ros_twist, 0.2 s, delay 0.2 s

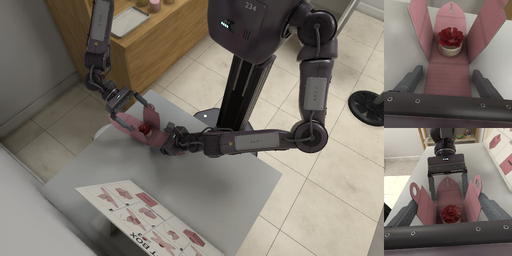R 481 -139 101, -16 89 -42, 99 17 -1, 109. L 466 -49 15, 15 -75 -64, -98 -19 0, 92. Base. Camera 801 341 938, -43 -31 -85, -65 76 6

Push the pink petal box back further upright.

right_twist: {linear: {x: 0.002, y: 0.000, z: 0.000}, angular: {x: -0.01, y: -0.02, z: 0.00}}
right_gripper: {position: 0.087}
left_twist: {linear: {x: -0.004, y: -0.001, z: 0.000}, angular: {x: -0.02, y: 0.01, z: 0.01}}
left_gripper: {position: 0.098}
cmd_vel: {linear: {x: 0.000, y: 0.000}, angular: {z: 0.00}}
